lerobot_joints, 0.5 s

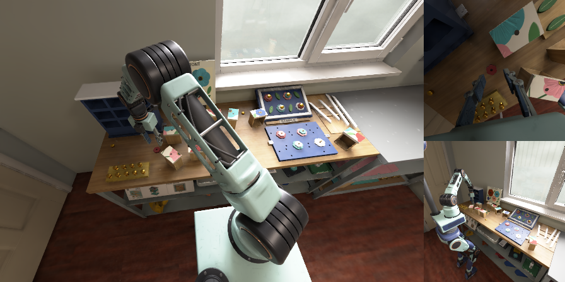R joints -37 53 1 79 -2 49 59, 499 357 91, 0 -1 -100, -34 -94 1, 51. Torso joints 373. Base. Head -8 54. Camera -8 126 740, 58 -8 -81, -14 -99 0
{"j1.pos": -36.5, "j2.pos": 52.7, "j3.pos": 1.4, "j4.pos": 79.1, "j5.pos": -1.8, "j6.pos": 48.5, "j7.pos": 58.7, "grip.pos": 37, "t1.pos": 373.2, "forward.pos": 0.0, "left.pos": 0.0, "turn_left.pos": 0.0, "pan.pos": -7.8, "tilt.pos": 54.0}

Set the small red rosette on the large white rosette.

{"j1.pos": -37.2, "j2.pos": 58.5, "j3.pos": 1.3, "j4.pos": 76.8, "j5.pos": -1.7, "j6.pos": 44.4, "j7.pos": 59.1, "grip.pos": 37, "t1.pos": 373.2, "forward.pos": 0.0, "left.pos": -0.2, "turn_left.pos": 0.0, "pan.pos": -7.8, "tilt.pos": 54.0}
